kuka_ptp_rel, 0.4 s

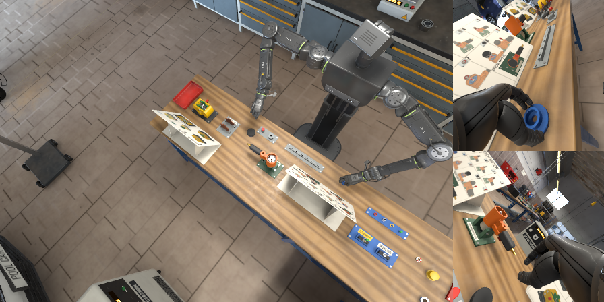R joints 88 100 -120 129 12 -18 56, 413 -345 213, 34 0 -94, 87 38 31, 6, tips 12 26 105, 13 53 105, 5 36 62, -9 34 56, -18 33 50. L joints 42 75 -96 104 66 -7 -10, 357 306 20, 0 0 -100, -70 71 0, 47, tips 12 -9 105, 20 -69 105, 5 -69 105, -8 -34 55, -18 -33 50. Torso joints 917. Base. Camera 996 96 1548, -20 -31 -93, -64 76 -12

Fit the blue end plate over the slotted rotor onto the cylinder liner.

L: PTP_REL {A1 0.04, A2 0.00, A3 -0.04, A4 -0.02, A5 0.08, A6 0.01, A7 -0.07}
L: GRIP(37.1)
L: SET_thumb({thumb_x -0.1, thumb_y -4.9, thumb_z 0.0})
L: SET_index({index_x 0.0, index_y 5.8, index_z -0.1})
L: SET_middle({middle_x 0.0, middle_y 5.2, middle_z 0.0})
